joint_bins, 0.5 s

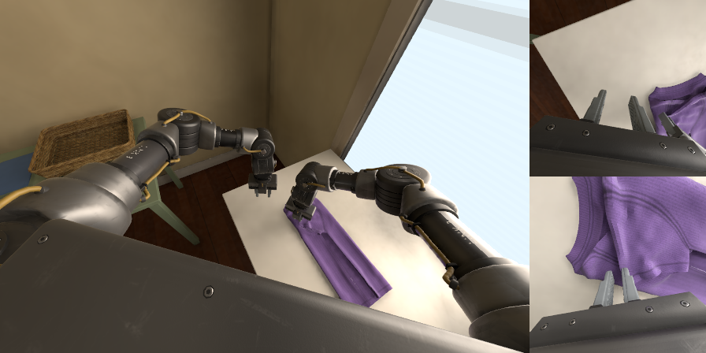R joints 67 1 -110 72 -66 -16 -2, 459 -48 33, -1 -4 -100, -27 -96 4, 15. L joints 73 15 -103 84 -71 -14 -10, 498 121 106, 0 0 -100, 20 -98 0, 40. Torso joints 879. Base. Head 14 54. Camera 121 18 784, 56 14 -81, 25 -97 0

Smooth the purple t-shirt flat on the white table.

137 133 127 146 129 131 128 36 128 128 128 128 128 128 128 94 129 128 128 128 128 128
